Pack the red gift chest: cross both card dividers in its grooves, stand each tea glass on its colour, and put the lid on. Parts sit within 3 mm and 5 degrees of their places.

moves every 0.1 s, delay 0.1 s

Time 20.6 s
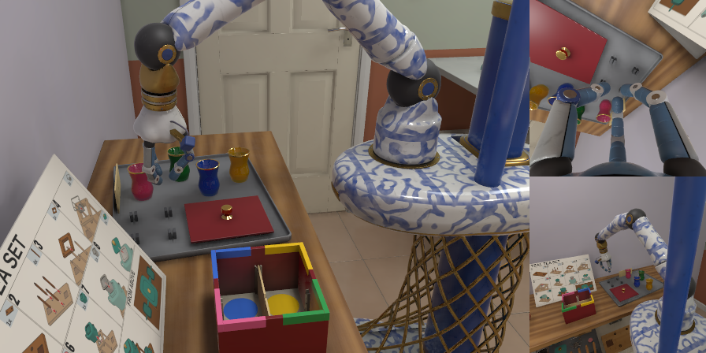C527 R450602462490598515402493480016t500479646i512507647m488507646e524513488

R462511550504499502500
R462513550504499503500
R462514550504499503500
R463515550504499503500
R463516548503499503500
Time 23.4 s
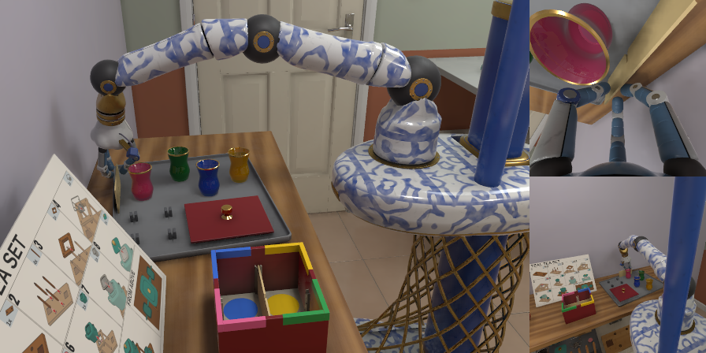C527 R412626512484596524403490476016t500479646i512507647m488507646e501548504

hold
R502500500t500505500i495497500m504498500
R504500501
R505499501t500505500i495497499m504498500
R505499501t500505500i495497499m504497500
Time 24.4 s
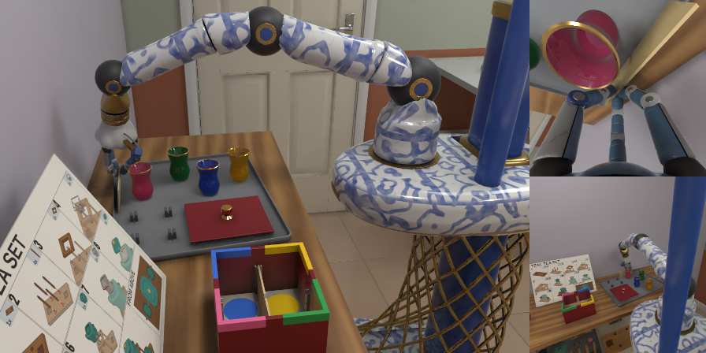C527 R414626512484596524403490476000t500488646i506503647m494503647e502544504

Rt500524484i469483471m530483472
Ri469483472m530483472
hold
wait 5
R500494500
R500488500
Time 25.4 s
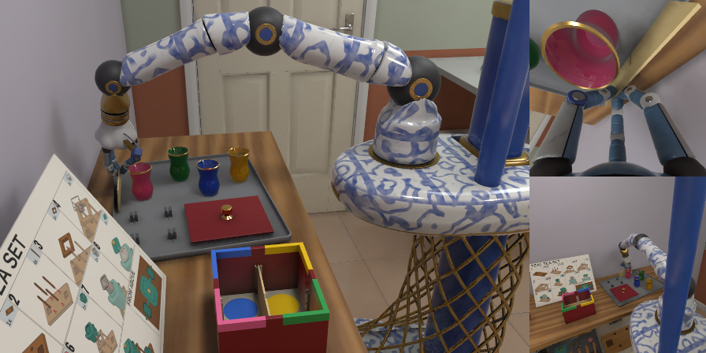C527 R414626512484596524403490476000t500489645i505502646m495502646e502544504

R500479500
R501472500
R504463495499498499500
R510457487500495499500
R520463473500491499500
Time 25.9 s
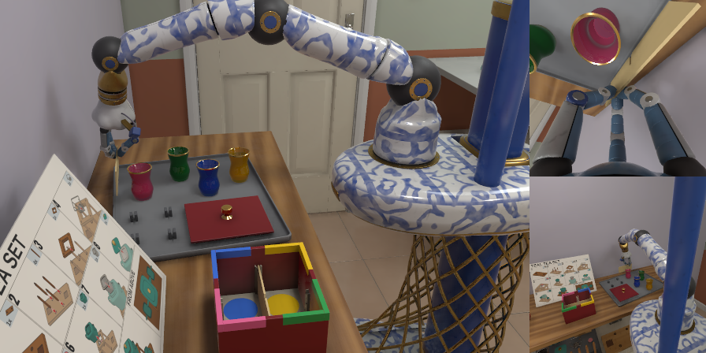C527 R415612510484596523404490474000t500489645i505502646m495502646e504539504

R528472461500489498500
R532481454500487497500e524464490
R533486452500486497500
R534490452500485498500
R534492451500484498500
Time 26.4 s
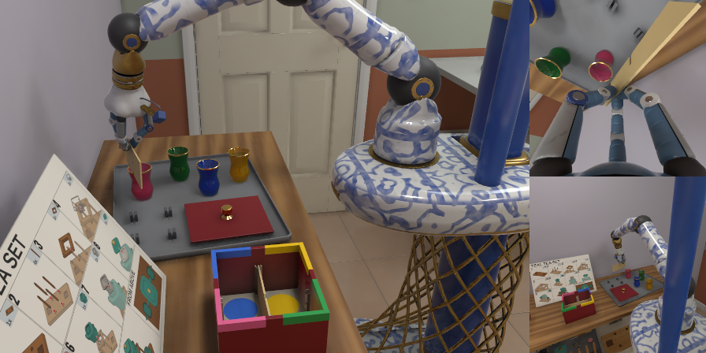C527 R432600487481596519413492451000t500489645i505502646m495502646e518516498

R535493451500483498500
R535494451500483497500
R535494451500482498500
R534496451500482498500
R534497452501482498500
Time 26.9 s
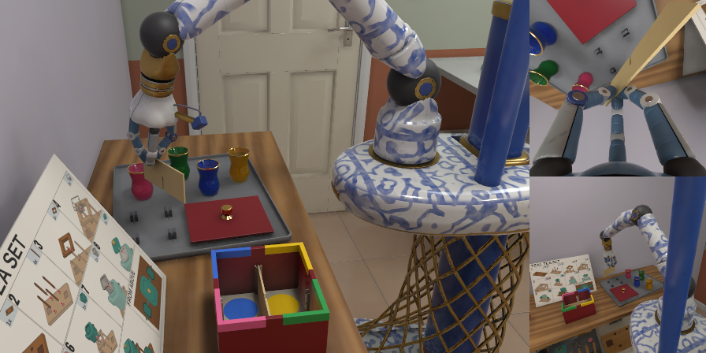C527 R448597464478596514430495428000t500489645i505502646m495502646e527508493

R534498451501482499500
R535498451501482499500
R535500451501483499500
R534501451501483499500
R534502451500484499500
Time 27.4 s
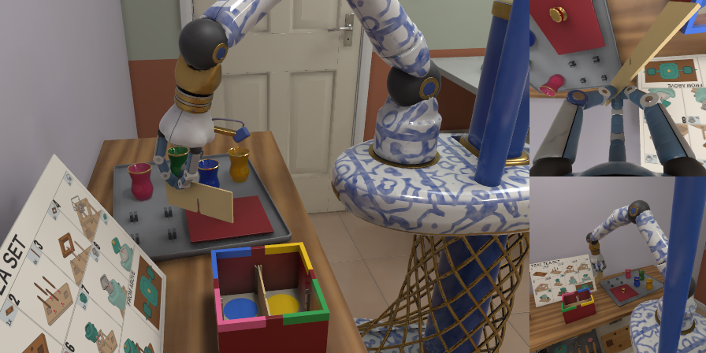C527 R468596436475597509460498409000t500489645i505502646m495502646e536504484

R535502451500485500500
R535502452501485500500
R534503452501486500500
R532503454501488500500
R528503461500490500500
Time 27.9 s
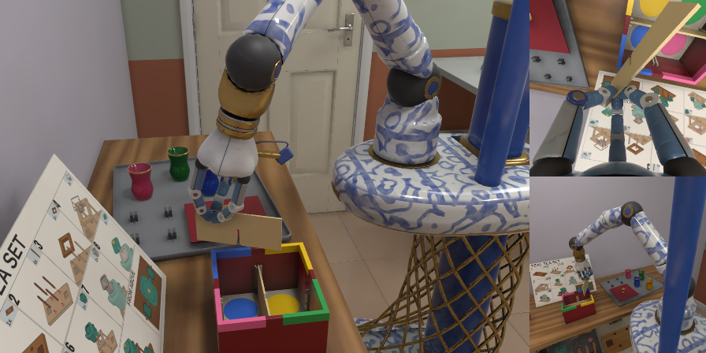C527 R484598413474596504482499402000t500489645i505502646m495502646e539505476

R523502468500493500500
R516501478500496500500
R510501486500498500500e499505494
R504500493
hold
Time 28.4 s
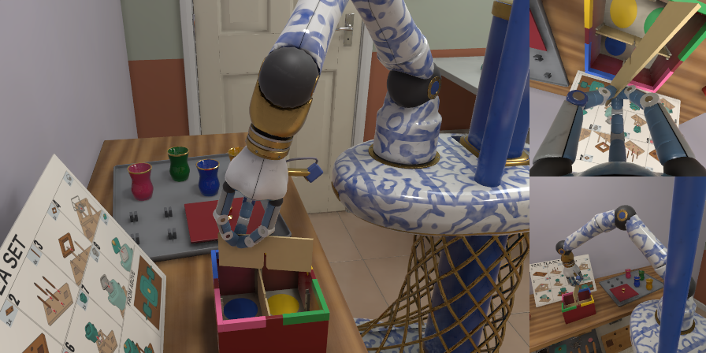C527 R494598400473596502491500400000t500489645i505502646m495502646e540509468

hold
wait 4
R500501499499500500500
R499503498
R499505499499499500500
R500507500
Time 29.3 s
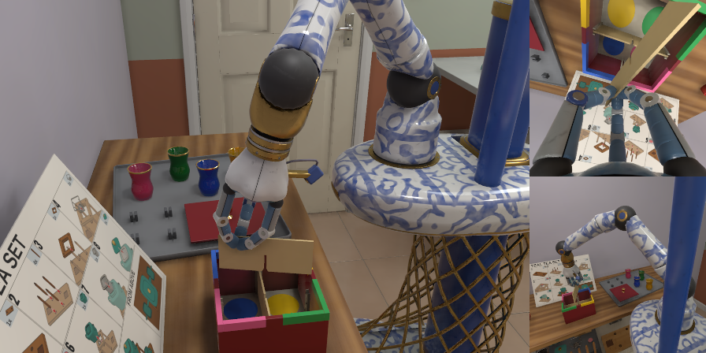C527 R493599399473596501491499400000t500489645i505502646m495502646e539509468

R500509500
R500510500500499500500
R500511498500494500500
R500511497500489500500
R501511496500486500500
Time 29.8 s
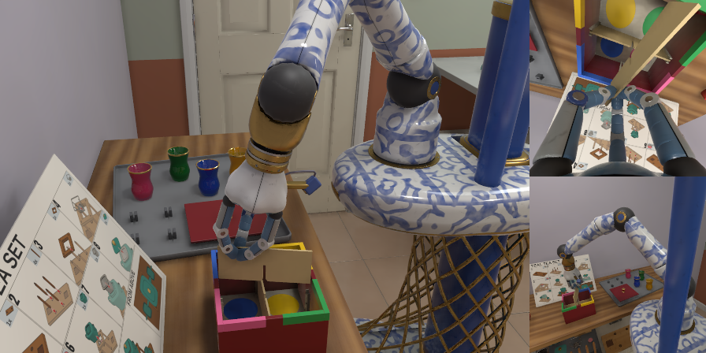C527 R493605399473596499498499400000t500489645i505502646m495502646e538511468

R501511496500486500500
R501509497500489500500
R500507498500494500500
R500504499499497500500
hold
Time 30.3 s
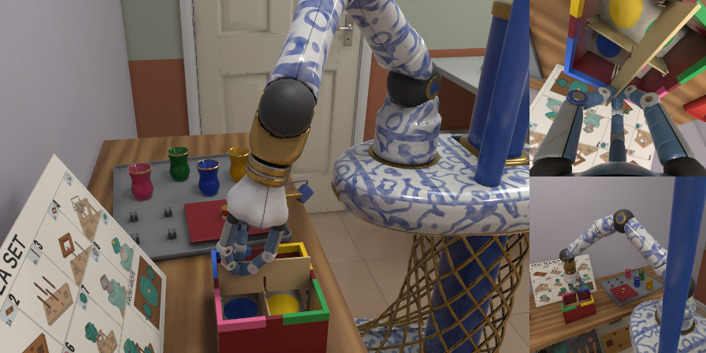C527 R494609397474596495515499401000t500489645i505502646m495502646e536512468

R500499501500500500500
hold
hold
R500500500
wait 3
R501501500
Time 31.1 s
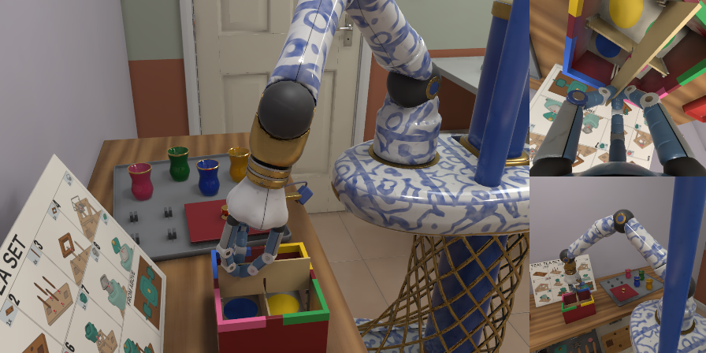C527 R494610397474596494516499401000t500489645i505502646m495502646e536512468

R501503500
R500505500
R500507500
R500509500
R500512500
